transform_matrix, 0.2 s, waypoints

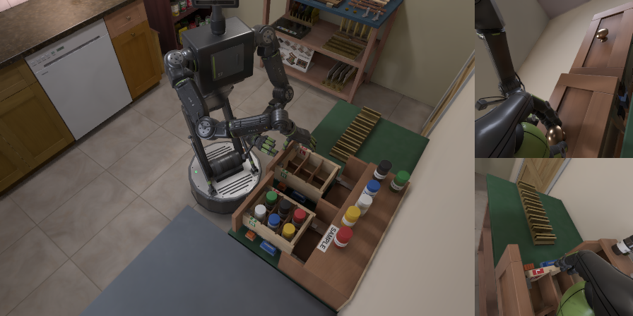R 533 100 161, 0 -1 -100, 39 92 -1, 96, tips 15 -12 122, 21 106 124, 4 106 125, -13 107 122, -28 104 102. L 479 41 85, 91 42 0, -26 54 -80, 22, tips 17 -27 124, 24 -63 124, 6 -65 124, -10 -40 62, -21 -39 56. Base. Camera 1153 -557 1213, -53 30 -79, 50 86 -1
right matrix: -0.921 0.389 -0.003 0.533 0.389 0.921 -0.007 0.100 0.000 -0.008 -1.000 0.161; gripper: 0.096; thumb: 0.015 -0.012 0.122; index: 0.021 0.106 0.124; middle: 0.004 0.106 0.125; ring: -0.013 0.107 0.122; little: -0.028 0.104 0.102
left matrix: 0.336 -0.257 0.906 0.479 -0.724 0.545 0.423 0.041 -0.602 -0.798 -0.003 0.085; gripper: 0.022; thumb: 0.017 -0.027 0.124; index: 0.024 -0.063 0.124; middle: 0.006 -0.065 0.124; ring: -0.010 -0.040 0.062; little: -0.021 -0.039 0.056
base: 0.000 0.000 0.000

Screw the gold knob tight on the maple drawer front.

right matrix: -0.922 0.388 0.000 0.533 0.388 0.922 0.002 0.100 0.000 0.002 -1.000 0.158; gripper: 0.088; thumb: 0.014 -0.007 0.123
left matrix: 0.191 -0.377 0.906 0.479 -0.403 0.812 0.423 0.043 -0.895 -0.446 0.004 0.087; gripper: 0.007; thumb: 0.017 -0.048 0.118; index: 0.023 -0.056 0.122; middle: 0.006 -0.057 0.121; ring: -0.010 -0.040 0.059; little: -0.020 -0.039 0.054
